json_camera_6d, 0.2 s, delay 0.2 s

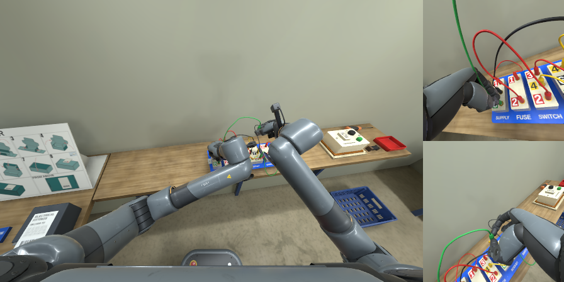R 190 -44 569, -55 12 83, 75 -37 55, 0, tips 17 36 108, 25 57 109, 6 45 63, -14 43 56. L 38 79 648, 4 65 76, 54 62 -57, 0, tips 17 -43 123, 24 -50 125, 6 -48 123, -13 -41 62. Base. Head 0 48. Camera 623, 0 -67 -74
{"right": {"position": [0.190, -0.044, 0.569], "rotation": [-0.373, -0.921, -0.113, 0.748, -0.371, 0.550], "gripper": 0.000, "thumb": [0.017, 0.036, 0.108], "index": [0.025, 0.057, 0.109], "middle": [0.006, 0.045, 0.063], "ring": [-0.014, 0.043, 0.056]}, "left": {"position": [0.038, 0.079, 0.648], "rotation": [0.842, -0.433, 0.321, 0.537, 0.625, -0.567], "gripper": 0.000, "thumb": [0.017, -0.043, 0.123], "index": [0.024, -0.050, 0.125], "middle": [0.006, -0.048, 0.123], "ring": [-0.013, -0.041, 0.062]}, "base": [0.000, 0.000, 0.000], "head": [-0.001, 0.836]}

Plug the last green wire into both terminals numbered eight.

{"right": {"position": [0.190, -0.044, 0.570], "rotation": [-0.373, -0.921, -0.113, 0.748, -0.370, 0.551], "gripper": 0.000, "thumb": [0.021, 0.049, 0.101], "index": [0.024, 0.045, 0.102], "middle": [0.006, 0.046, 0.063], "ring": [-0.014, 0.043, 0.056]}, "left": {"position": [0.038, 0.084, 0.654], "rotation": [0.842, -0.431, 0.324, 0.538, 0.623, -0.568], "gripper": 0.000, "thumb": [0.018, -0.048, 0.121], "index": [0.024, -0.046, 0.123], "middle": [0.006, -0.048, 0.123], "ring": [-0.013, -0.040, 0.063]}, "base": [0.000, 0.000, 0.000], "head": [-0.002, 0.836]}
